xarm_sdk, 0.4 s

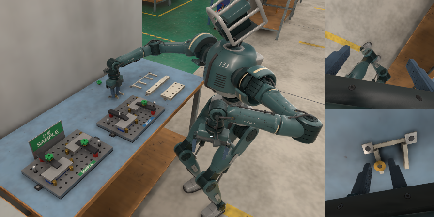R 506 -428 25, 0 0 -100, -85 -53 0, 33. L 373 349 195, 0 0 -100, 72 -70 0, 110. Base. Camera 895 896 941, -39 -70 -60, -89 45 5
right.set_servo_cartesian([505.8, -427.9, 24.8, 180.0, 0.3, -57.8])
right.set_gripper_position(253)
left.set_servo_cartesian([373.4, 349.3, 194.7, -179.9, 0.2, 45.7])
left.set_gripper_position(850)
base.move(0.0, 0.0, 0.0)

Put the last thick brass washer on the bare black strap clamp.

right.set_servo_cartesian([505.7, -428.0, 24.7, 180.0, 0.3, -57.7])
right.set_gripper_position(15)
left.set_servo_cartesian([373.2, 349.2, 194.5, -179.9, 0.3, 45.7])
base.move(0.1, 0.0, 0.0)
